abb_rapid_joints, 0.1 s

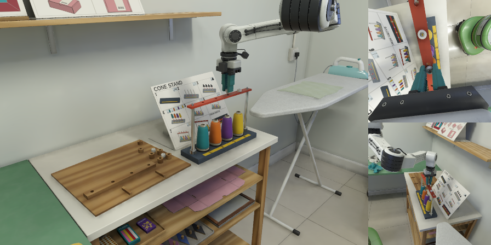R joints 98 86 -105 129 77 -81 -38, 639 -283 1063, 0 0 -100, -94 33 0, 18. Torso joints 583. Base. Camera 218 853 1396, 45 -81 -38, -88 -48 -2
MoveAbsJ [98.4,85.6,-105.0,129.2,77.1,-81.4,-38.3], vmax, fine, tool0;
g_MoveTo 17.8;
Set_torso [583.0];
Set_base [0.0,0.0,0.0];

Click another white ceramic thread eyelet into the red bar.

MoveAbsJ [98.5,85.5,-105.2,129.0,77.0,-81.3,-38.6], vmax, fine, tool0;
g_MoveTo 0.0;
Set_base [0.0,-0.2,0.0];
